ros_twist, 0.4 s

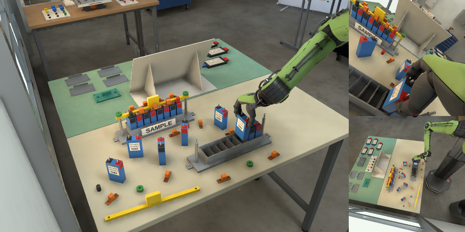R 241 -465 151, 1 -7 -100, 31 -95 7, 50, tips 14 14 124, 23 79 125, 6 79 125, -10 43 56. Base. Camera 605 429 879, -9 -79 -60, -99 14 -4

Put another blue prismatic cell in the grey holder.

twist: {linear: {x: 0.002, y: -0.003, z: -0.014}, angular: {x: 0.01, y: 0.01, z: 0.00}}
gripper: {position: 0.035}
thumb: {thumb_x: 0.000, thumb_y: 0.000, thumb_z: 0.000}
index: {index_x: 0.000, index_y: 0.000, index_z: 0.000}
middle: {middle_x: 0.000, middle_y: 0.000, middle_z: 0.000}
ring: {ring_x: 0.000, ring_y: 0.000, ring_z: 0.000}
cmd_vel: {linear: {x: 0.000, y: 0.000}, angular: {z: 0.000}}
